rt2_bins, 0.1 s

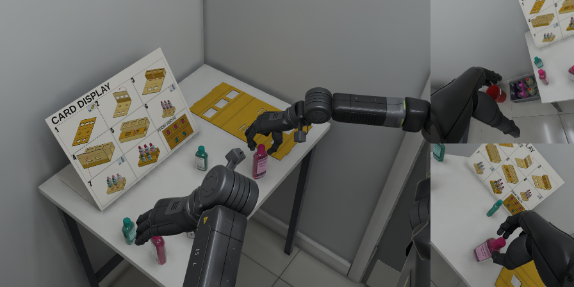R 445 -507 122, 13 0 -99, 99 0 13, 33, tips 15 22 124, 23 71 125, 6 70 125, -10 41 66, -21 39 60. L 502 -42 313, 0 0 -100, -100 0 0, 96, tips 15 12 123, 21 -106 124, 4 -106 125, -13 -107 122, -28 -104 102. Base. Camera 273 405 1074, 23 -66 -71, -95 -32 0

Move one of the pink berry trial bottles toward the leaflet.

0 128 128 128 128 128 128 185 128 129 128 128 127 128 128 127 128 128 128 128 128 128 128 128 128 128 128 128 128 0 128 128 128 128 128 128 128 128 128 128 128 128 128 128 128 128 128 128
